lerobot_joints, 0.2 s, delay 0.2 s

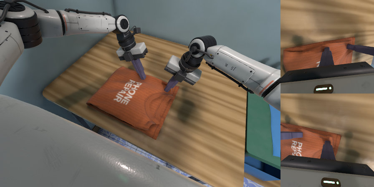R joints 76 2 -87 57 -94 71 -126, 540 68 820, 1 27 -96, -2 -96 -27, 0. L joints 85 39 -106 67 118 -63 19, 558 203 826, -2 -41 -91, 3 -91 41, 0. Torso joints 357. Base. Head 24 54. Camera 135 30 1316, 53 24 -81, 41 -91 0
{"right_j1.pos": 75.5, "right_j2.pos": 2.2, "right_j3.pos": -87.3, "right_j4.pos": 56.6, "right_j5.pos": -94.2, "right_j6.pos": 71.1, "right_j7.pos": -126.1, "right_grip.pos": 0, "left_j1.pos": 85.3, "left_j2.pos": 39.2, "left_j3.pos": -105.7, "left_j4.pos": 66.8, "left_j5.pos": 118.5, "left_j6.pos": -63.1, "left_j7.pos": 19.2, "left_grip.pos": 0, "t1.pos": 357.2, "forward.pos": 0.0, "left.pos": 0.0, "turn_left.pos": 0.0, "pan.pos": 24.1, "tilt.pos": 54.4}

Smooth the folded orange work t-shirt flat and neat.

{"right_j1.pos": 75.2, "right_j2.pos": 1.8, "right_j3.pos": -87.5, "right_j4.pos": 55.7, "right_j5.pos": -94.4, "right_j6.pos": 71.1, "right_j7.pos": -126.4, "right_grip.pos": 0, "left_j1.pos": 84.4, "left_j2.pos": 41.3, "left_j3.pos": -104.7, "left_j4.pos": 65.2, "left_j5.pos": 118.6, "left_j6.pos": -64.8, "left_j7.pos": 15.8, "left_grip.pos": 0, "t1.pos": 356.8, "forward.pos": 0.0, "left.pos": 0.0, "turn_left.pos": 0.0, "pan.pos": 24.1, "tilt.pos": 54.4}
